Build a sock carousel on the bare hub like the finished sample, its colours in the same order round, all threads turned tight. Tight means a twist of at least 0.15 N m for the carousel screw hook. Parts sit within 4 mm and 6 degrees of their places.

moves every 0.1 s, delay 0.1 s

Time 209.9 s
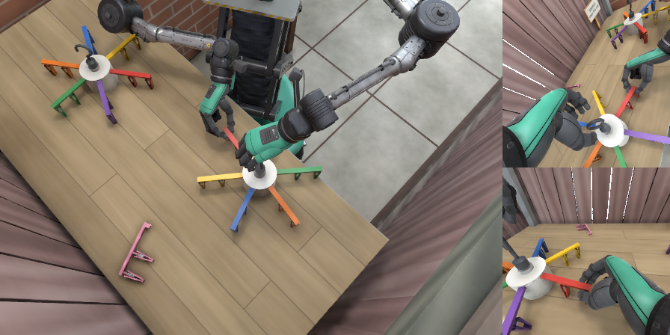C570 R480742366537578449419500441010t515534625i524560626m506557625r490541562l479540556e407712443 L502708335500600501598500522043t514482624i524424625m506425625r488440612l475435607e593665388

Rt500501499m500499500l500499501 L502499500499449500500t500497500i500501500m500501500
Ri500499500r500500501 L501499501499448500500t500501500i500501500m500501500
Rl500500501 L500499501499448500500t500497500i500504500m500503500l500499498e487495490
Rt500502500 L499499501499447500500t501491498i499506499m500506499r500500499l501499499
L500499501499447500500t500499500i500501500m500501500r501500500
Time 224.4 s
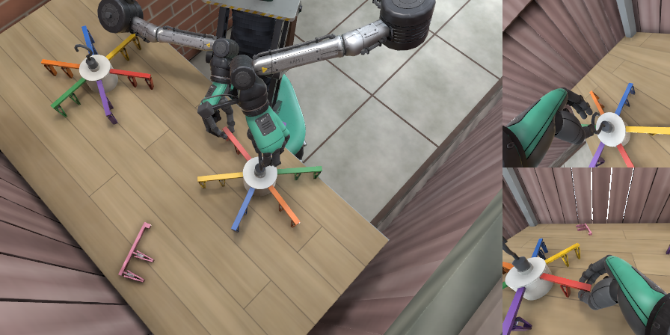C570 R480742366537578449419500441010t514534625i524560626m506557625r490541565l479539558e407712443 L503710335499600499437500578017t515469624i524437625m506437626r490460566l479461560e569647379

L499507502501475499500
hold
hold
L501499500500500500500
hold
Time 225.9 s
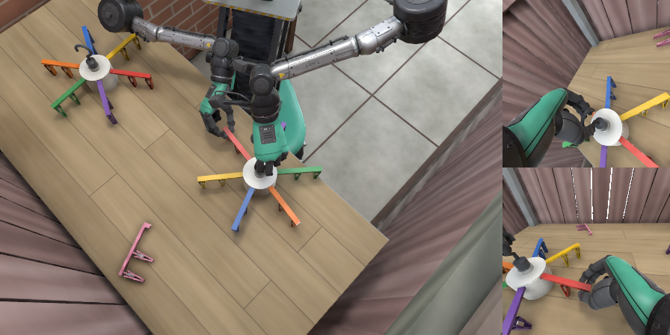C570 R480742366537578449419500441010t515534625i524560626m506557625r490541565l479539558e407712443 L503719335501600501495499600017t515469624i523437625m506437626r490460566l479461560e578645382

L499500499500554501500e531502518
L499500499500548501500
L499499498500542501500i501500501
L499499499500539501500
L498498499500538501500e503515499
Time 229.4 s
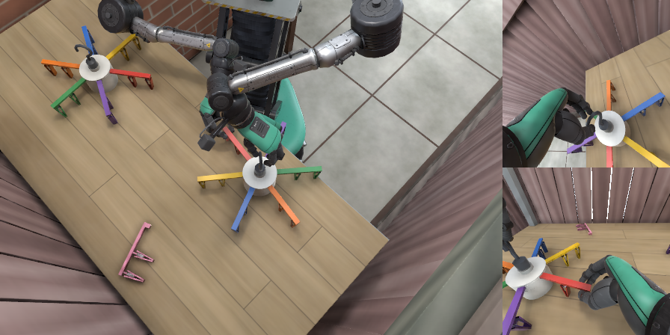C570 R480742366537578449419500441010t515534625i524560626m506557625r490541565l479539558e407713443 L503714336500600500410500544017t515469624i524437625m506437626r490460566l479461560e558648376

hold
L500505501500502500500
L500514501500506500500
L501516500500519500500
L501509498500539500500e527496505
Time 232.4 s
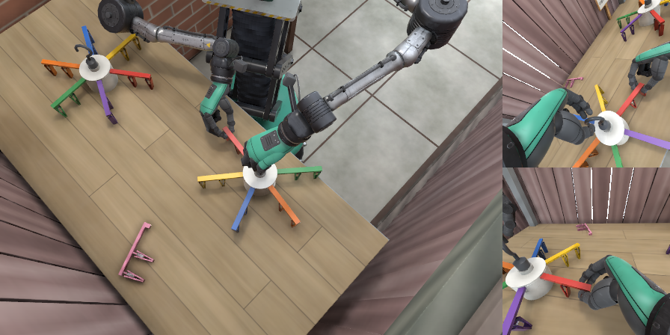C570 R480742366537578449419500441010t515534625i524560626m506557625r490541565l479539558e407712443 L502712334501600500594499535017t515469624i524437625m506437626r490460566l479461560e593658389

L501493501500454501500e502486503
L501495501500453500500e494486497
L500497501499450500500e485488492
L500499501499447500500
L499499501500443500500e465490479
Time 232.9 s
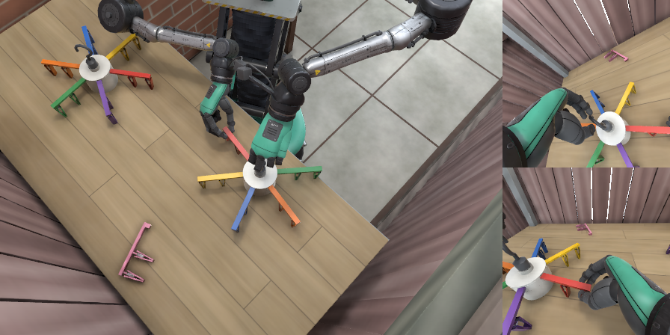C570 R480742366537578449419500441010t515534625i524560626m506557625r490541565l479539558e407712443 L503709335499600500535500594017t515469624i524437625m506437626r490460566l479461560e593651389

L500501502500441499500
L500500502500439499500
L499503503501438499500e446499480
L498510503501439499500e443498484
L498515504501445498500e447493490
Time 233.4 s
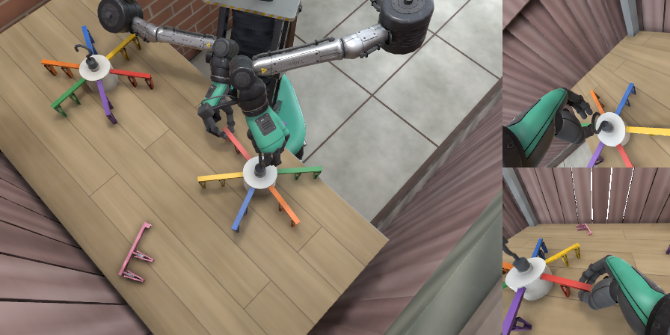C570 R480742366537578449419500441010t515534625i524560626m506557625r490541565l479539558e407712443 L503710336498600500435499576017t515469624i524437625m506437626r490460566l479461560e572649379

L499510503501465498500e466492496
hold
L500499500500498500500
L501500501500500500500
L500500501
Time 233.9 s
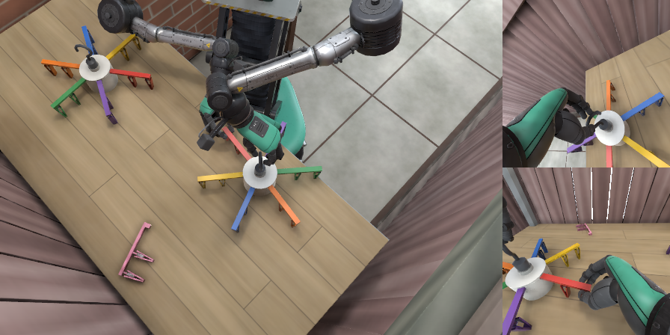C570 R480742366537578449419500441010t515534625i524560626m506557625r490541565l479539558e407712443 L503714336500600500410500543017t515469624i524437625m506437626r490460566l479461560e557647377

L500502500
L500510500500502500500
L500517500500509500500
L501514499500529500500
L502505498500548500500e536493507
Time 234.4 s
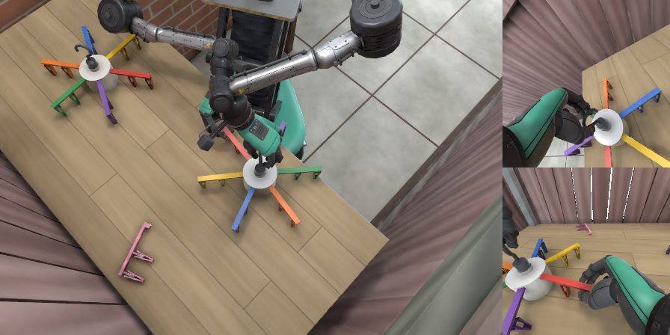C570 R480742366537578449419500441010t515534625i524560626m506557625r490541565l479539558e407712443 L503718336500600500414500552017t515469624i524437625m506437626r490460566l479461560e558648376

L502499498500558500500e548489513
L501498499500560500500
L500499499500561500500e552500520
L500500498500560500500
L499499498500556501500e538505520
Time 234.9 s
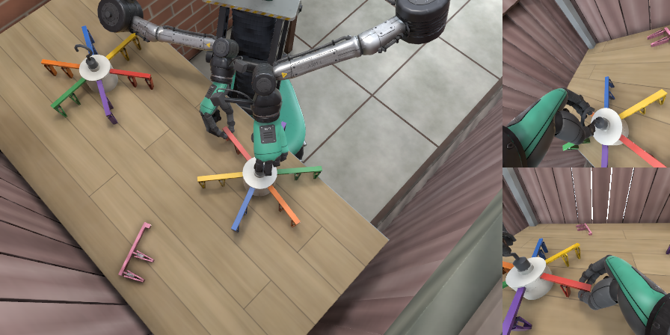C570 R480742366537578449419500441010t515534625i524560626m506557625r490541565l479539558e407712443 L503719335501600501500499600017t515469624i524437625m506437626r490460566l479461560e580646383

L499500499500552501500e528501517
L499499499500547501500
L499499499500541501500i501501501
L499499499500537501500
L499499499500537501500
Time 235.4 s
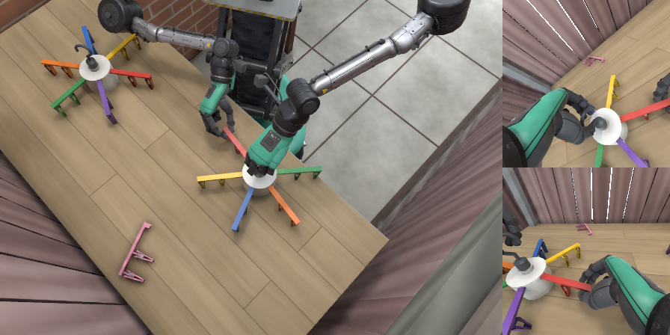C570 R480742366537578449419500441010t515534625i524560626m506557625r490541565l479539558e407712443 L503719335501600501575499566017t515469624i524437626m506437626r490460566l479461560e592648389

L498499499500539501500e498527495
L498500500500540501500e494536492
L500500500500544500500i500500499e486537489
L499501501500551500500
L498500501500558500500i499499499
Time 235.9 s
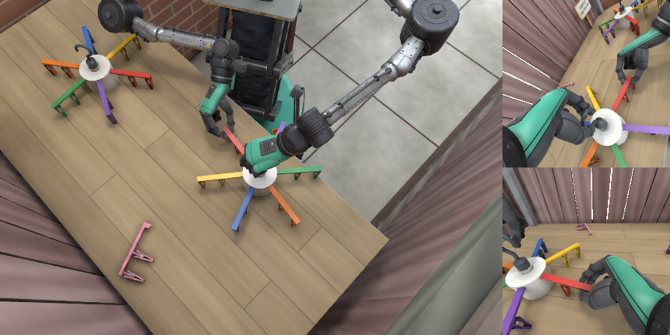C570 R480742366537578449419500441010t515534625i524560626m506557625r490541565l479539558e407712443 L502719334501600500600499500016t515469624i524438626m506437626r490460566l479461560e590661386

L497499501500561500500
L498499502500543500500
L499498501500498500500e501498500
L502495499500459499500i500499501e537492515
L505488499500443499500e550487523
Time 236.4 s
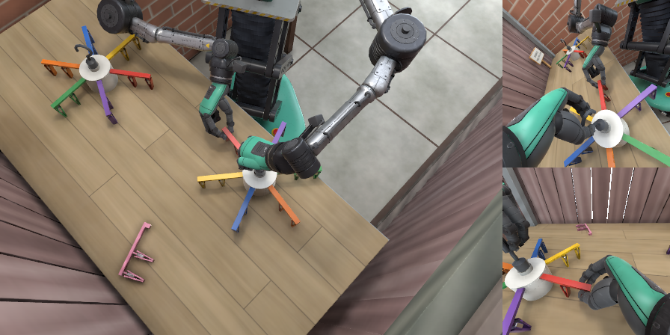C570 R480742366537578449419500441010t515534625i524560626m506557625r490541565l479539558e407712443 L501719334500600500587500451017t515469624i523437625m506437626r490460566l479461560e575666379

L504484500499442500500e545484524
L501483500499446501500e533483520
L500483500499450501500i501501500
L500487500499453501500
L501492501499454501500
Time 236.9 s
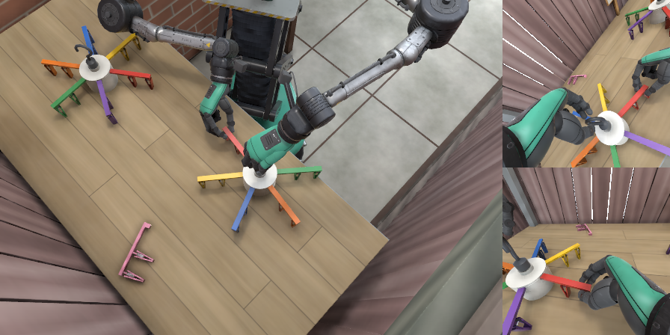C570 R480742366537578449419500441010t515534625i524560626m506557625r490541565l479539558e407712443 L503711334501600500590499543017t515469624i524437626m506437626r490460566l479461560e594658389

L501494501499454501500e500486501
L501496501499452500500e490485494
L500498501500449500500
L500500502500445500500
L499499501500442500500e459493477
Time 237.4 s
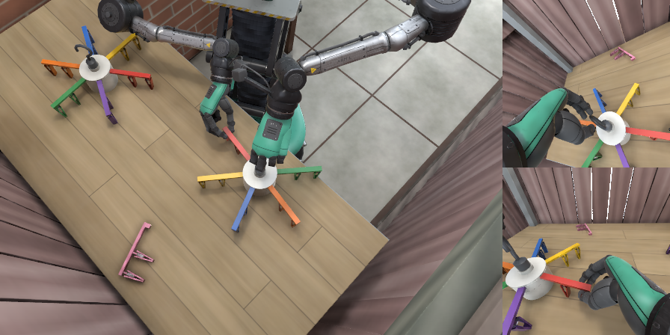C570 R480742366537578449419500441010t515534625i524560626m506557625r490541565l479539558e407712443 L503710335499600501526500597017t515469624i524437626m506437626r490460566l479461560e592652389

L499500502500440499500
L499501502500439499500e447497478
L499506503501438499500e443501481
L498514504501439498500e442492487
L499513503501454498500e453487493
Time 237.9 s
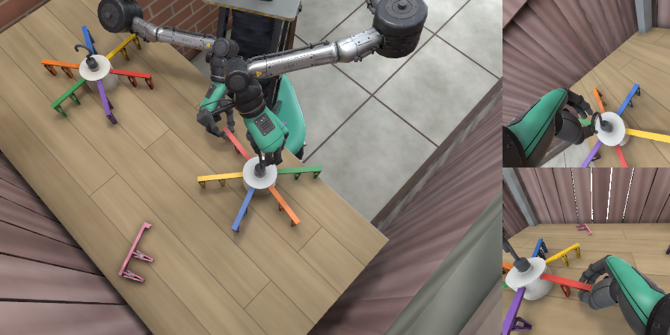C570 R480742366537578449419500441010t515534625i524560626m506557625r490541565l479539558e407712443 L503711336498600500427499569017t515469624i524437626m506437626r490460566l479461560e569651378

L499505501500477499500e475490498
Li499500499
hold
hold
hold
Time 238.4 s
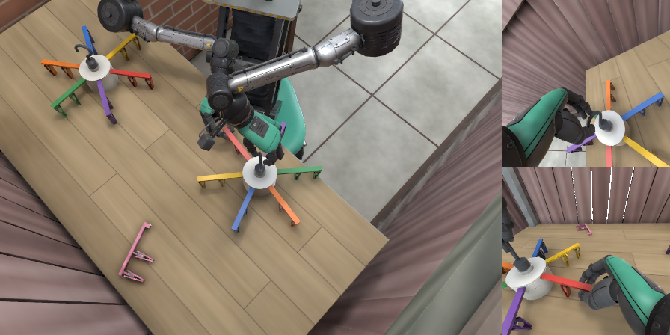C570 R480742366537578449419500441010t515534625i524560626m506557625r490541565l479539558e407712443 L503714336500600500410500543017t515469624i523437625m506437626r490460566l479461560e558647377

L500510500500502500500
L500519500500507500500
L501516499500527500500
L502505498500547500500e535492507
L502499499500558500500e546490512
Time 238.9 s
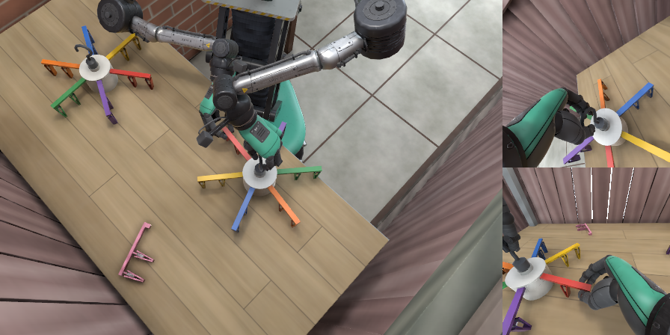C570 R480742366537578449419500441010t515534625i524560626m506557625r490541565l479539558e407712443 L503720336500600500424500565017t515469624i523437625m506437626r490460566l479461560e560649377

L501499499500560500500i501500501
L500499498500561500500e552499520
L500500498500560500500
L500500499499556500500e538505520
L499500499500552501500e528501517
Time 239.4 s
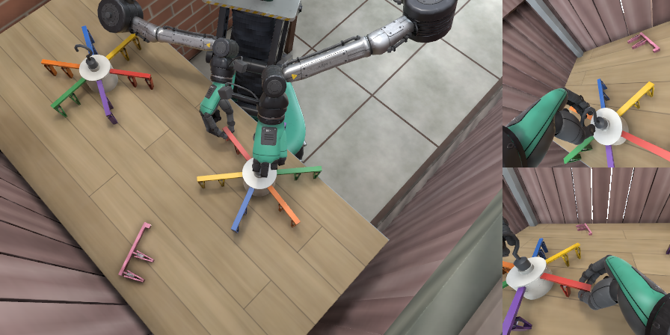C570 R480742366537578449419500441010t515534625i524560626m506557625r490541565l479539558e407712443 L503719335501600501519499598017t515469624i524437626m506437626r490460566l479461560e584647384

L499500499500547501500i500501500
L499499499500542501500
L499500499500539501500
L499499499500538501500i500500499
L499500499500539500500i500500499e499523496
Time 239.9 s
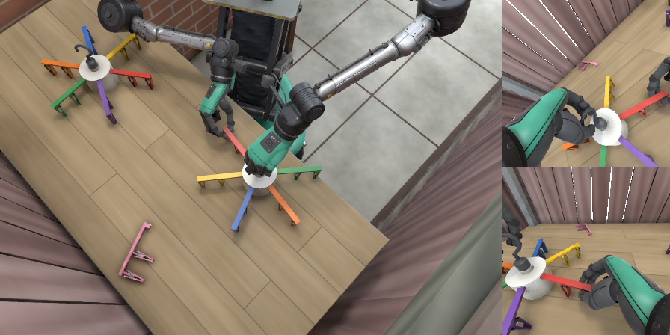C570 R480742366537578449419500441010t515534625i524560626m506557625r490541565l479539558e407712443 L502719334500600500583500556017t515469624i524438626m506437626r490460566l479461560e593649390

Re500499497 L499500500500540500500
L499501501501543500500e484523488
L498499501500550500500
L498501502500556500500
L497500502500559500500
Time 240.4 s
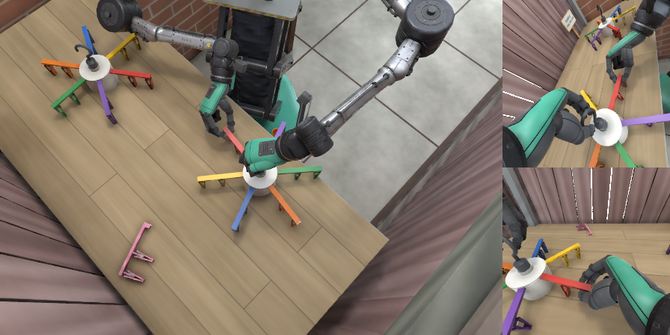C570 R480742366537578449419499441010t515534625i524560626m506557625r490541565l479539558e406711443 L502719334500600500598499480017t515469624i524438625m506437626r490460566l479461560e587660385

L498499501501546500500i500499501e456504483
L499499500500503500500
L502496499499462499500
L505489500499443500500e550486522
L504483500500442501500e543477523
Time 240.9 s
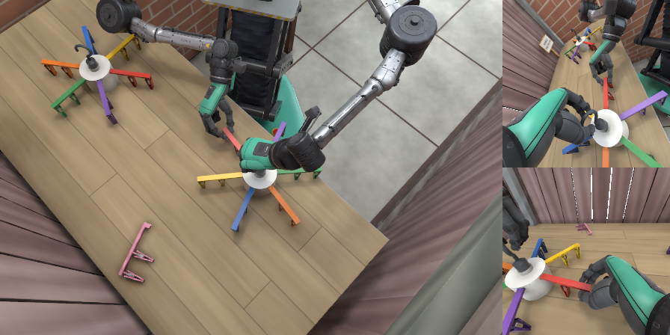C570 R480742366537578449419500441010t515534625i524560626m506557625r490541565l479539558e406712443 L501719334501600500595499468017t515469624i524437626m506437626r490460566l479461560e579662381

L501482500500447501500e531475520
L500484500499453501500e522476516
L500487500499456501500
L501492501500457501500
L501492501499458501500e500481504
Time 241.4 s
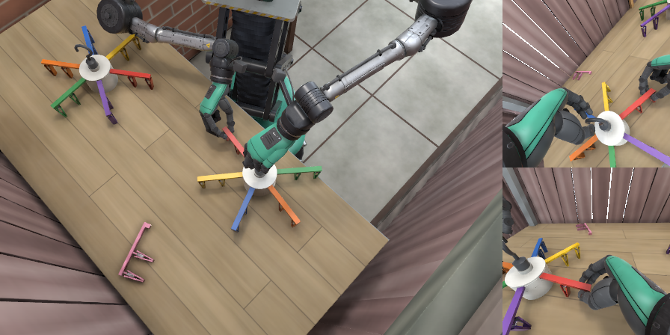C570 R480742366537578449419500441010t515534625i524560626m506557625r490541565l479539558e406712442 L502711334500600500585500553017t515469624i524437626m506437626r490460566l479461560e594651390

L501496501500456500500e492482498
L500497502500453500500e484486492
L500500501500449500500
L499500501500445500500e464487482
L499500502500441499500
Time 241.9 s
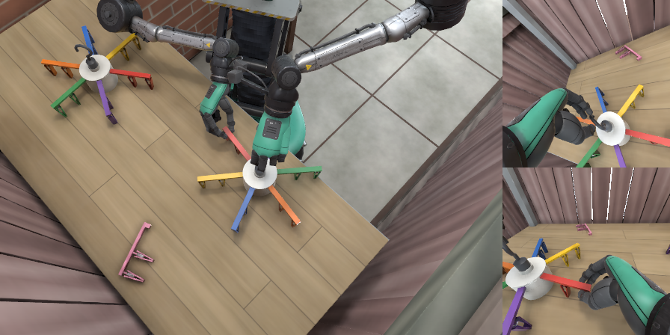C570 R480742366537578449419500441010t515534625i524560626m506557625r490541565l479539558e406712443 L503710335499600500518500598017t515469624i524437626m506437626r490460566l479461560e589643388

L499500502500439499500
L499503503500438499500e444498481
L499509503501439499500
L499514503501443499500
L498512503501463499500
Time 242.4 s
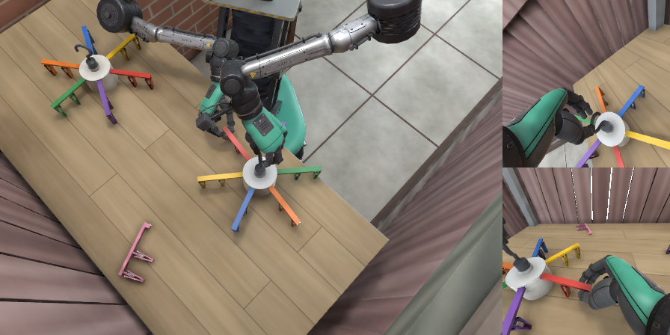C570 R480742366537578449419500441010t515534625i524560626m506557625r490541565l479539558e406712442 L503712336499600499422500563017t515469624i524437626m506437626r490460566l479461560e564641379

L499506502501485499500
hold
hold
hold
hold
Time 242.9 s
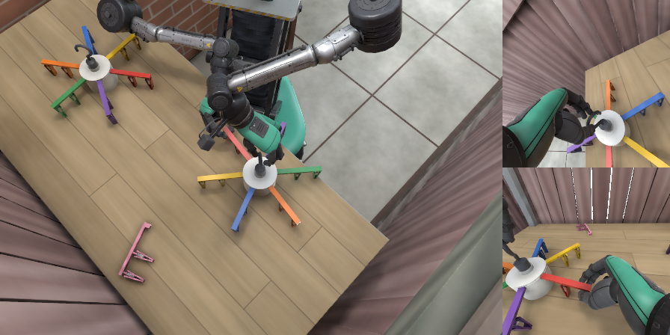C570 R480742366537578449419500441010t515534625i524560626m506557625r490541565l479539558e406712443 L503714336500600500410500544017t515469624i524437626m506437626r490460566l479461560e556645377

L500509500e498501500
L500517500500503500500
L501514499500520500500
L501505499500538500500
L502500499500548500500e539490509
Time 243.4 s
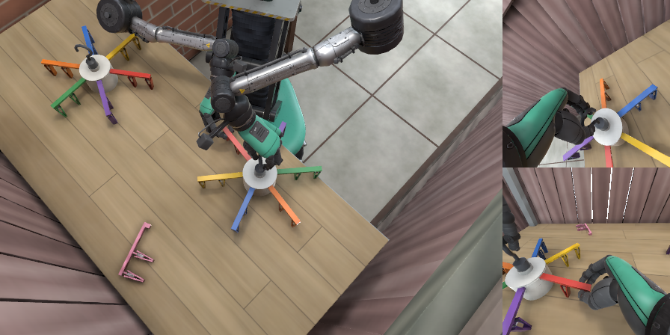C570 R480742366537578449419500441010t515534625i524560626m506557625r490541565l479539558e406712443 L503719336500600500420500559017t515469624i524437626m506437626r490460566l479461560e558646377

L502499499500550500500
L501499499500550500500e543495514
L500500498500550500500
L500500498500551500500i500501499e543503518
L500499499500550501500
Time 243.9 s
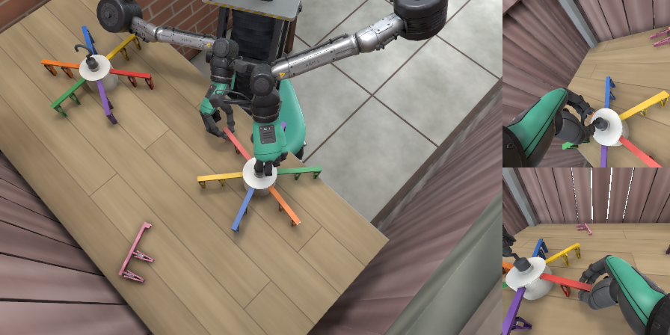C570 R480742366537578449419500441010t515534625i524560626m506557625r490541565l479539558e406712443 L503719335501600500496500600017t515469624i524437626m506437626r490460566l479461560e578643383

L499499499500549501500
L499499499500546501500e520504512
L500499498500531501500
L500499498500513501500
hold
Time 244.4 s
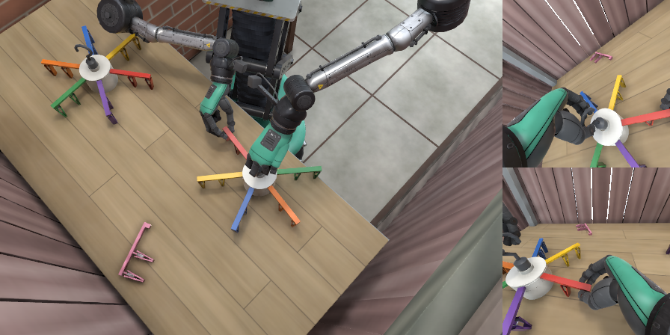C570 R480742366537578449419500441010t515534625i524560626m506557625r490541565l479539558e406712442 L503719334501600500563500578017t515469624i524437625m506437626r490460566l479461560e591645389

L499499500500500501500
hold
hold
L500500500500503500500i501501501
L500500500500508500500
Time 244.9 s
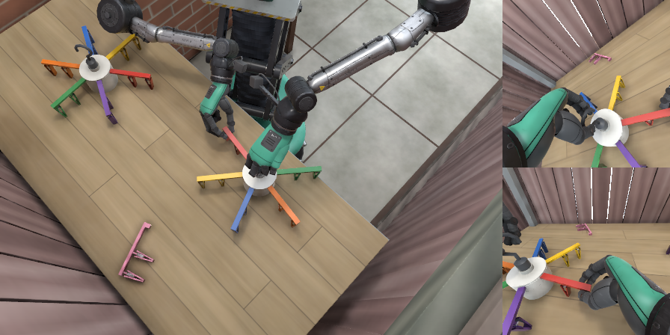C570 R480742366537578449419500441010t515534625i524560626m506557625r490541565l479539558e406712442 L503719334500600500563500577017t515470624i524437625m506437626r490460566l479461560e592645389

L500500500500519499500
L499500500500529499500i500501500
Re500499500 L499500499500536500500e502519497
L499500499501539500500
L499500500501540500500t499499500i500501499
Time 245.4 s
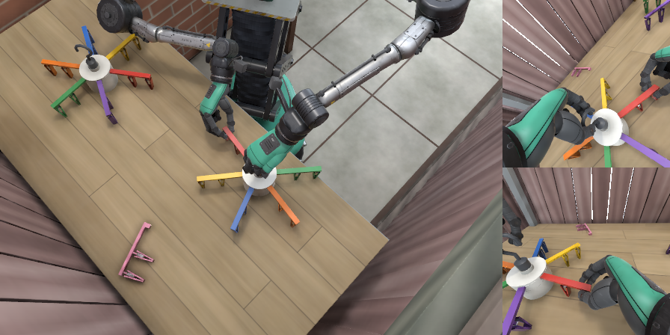C570 R480742366537578449419500441010t515534625i524560626m506557625r490541565l479539558e406712442 L502719334500600500590500543017t516470625i524438626m506437626r490460566l479461560e592649389

L498500501500540500500
L499500501500540501500i500501499
L499500502500539501500
L499500502500528501500t495497499
L499501501500513500500t493497499
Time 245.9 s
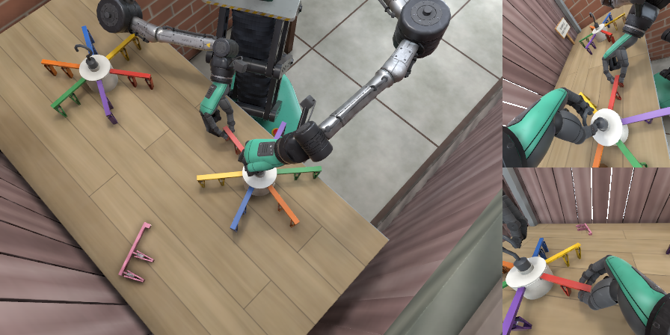C570 R480742366537578449419500441010t514533625i524560626m506557625r490541565l479539558e406712442 L502719334500600500597500476019t520471625i523437625m506437626r490460566l479461560e585659383

Lt492497499
Lt491496499
Lt490498499i501500500m500498500
L500500501500495500500t489503499i501495500m500493500e504495502
L500500500500487500500t489505498i501494500m500494500
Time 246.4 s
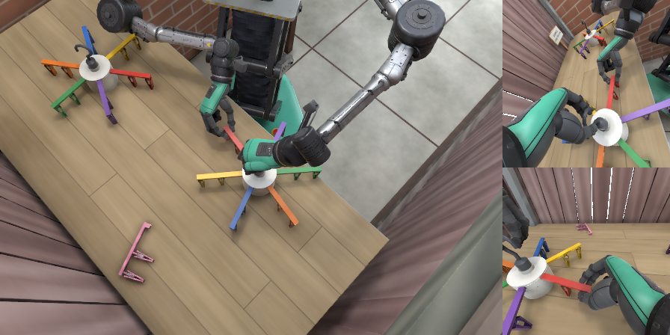C570 R481742367537578449419500441011t514533625i524559626m506557625r490541565l479539558e406712442 L501719334500600500596500472019t519470625i523436625m506436625r490460566l479461560e582660382

L501500500500481500500t489505498i502493500
L502500500499479500500t491506499i502493500
L501498501499480500500t495504499
L500496500499480500500t502502501
L500490500500481500500t506500501i499501500e509486507
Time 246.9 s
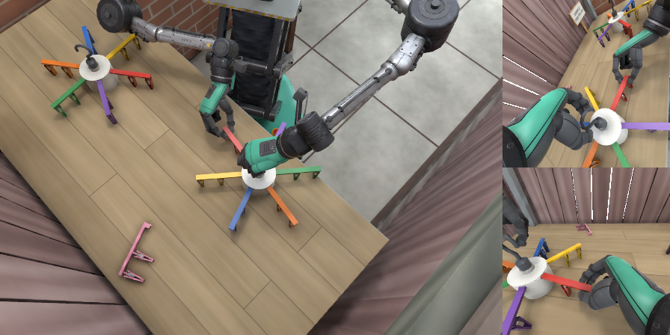C570 R480742366537578449419500441010t514534625i524560626m506557625r490541565l479539558e406712442 L502719334500600500600500505032t507477623i525428625m506431626r490460566l479461560e588657386

L501484500500483500500t507499501i499502500
L501476500500486500500t505498501
L501474500500490500500
L500479500500495500500i500501500
L499491500500498500500
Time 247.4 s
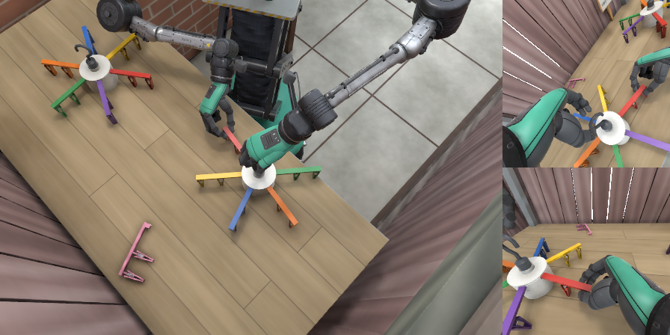C570 R480742366537578449419500441010t514534625i524560626m506557625r490541565l479539558e406711443 L502709334500600500595500530030t515476625i524430625m506431626r490460566l479461560e592650389

hold
L500500500
Rt500501500 L501499501
L506493502
Rt500499500i500501500m500501500 L513485503
Rt500499500 L517480503
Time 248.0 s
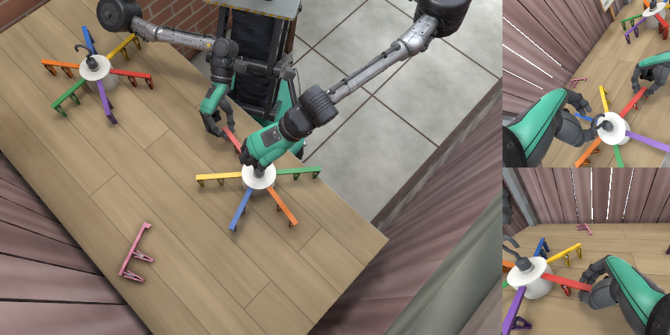C570 R480742366537578449419500441010t514533625i524560626m506557625r490541565l479539558e406711443 L503707334500600500595500531030t515475625i524431625m506431626r490460566l479461560e593649390

R500499501t500498500i500502500m500502500 L518480504
R496490507t500497500i500503500m500503500 L518480504
R490478514t500495500i500505500m500506500 L517480504
R489465515t501491500i500509500m500511500l500500501 L511486503
R492458512m500511500e492492495 L504494501
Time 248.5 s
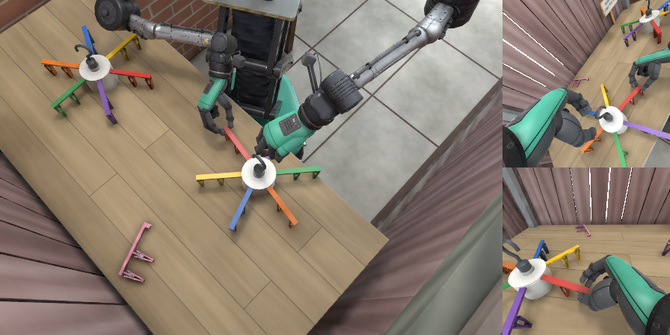C570 R479738369537578449419500441017t514530625i524563626m506561625r490541565l479539558e404710444 L512697336500600500595500531030t515475625i524431625m506431626r490460566l479461560e600649395

R495469506m500507500r500500501e496493492 Le500497501
R498487502t500498499m500503500
hold
hold
hold
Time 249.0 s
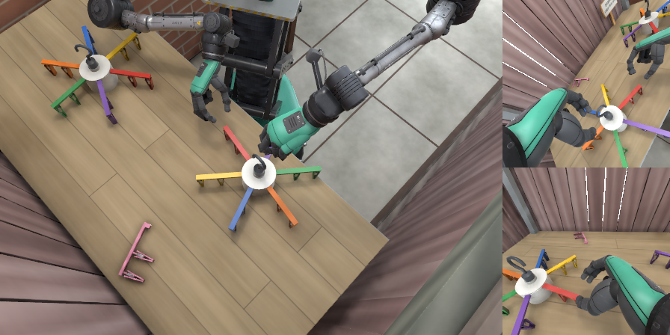C570 R476726372537578449419500441033t515523624i524571626m506571625r490541566l478539559e402708442 L513695336500600500595500531030t515475625i524431625m506431626r490460566l479461560e600648396

hold
hold
hold
hold
hold
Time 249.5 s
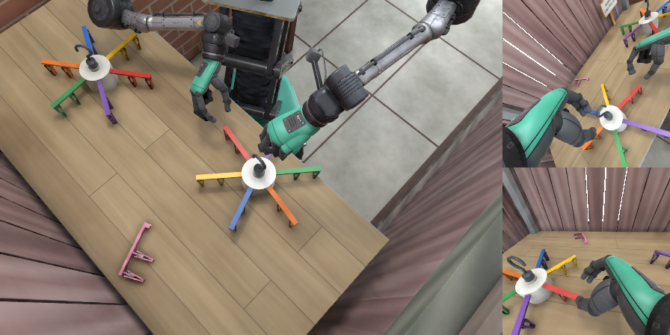C570 R476726372537578449419500441034t515522624i524571626m506571625r490541566l478539559e402708442 L513695336500600500595500531030t515475625i524431625m506431626r490460566l479461560e600648396

hold
hold
hold
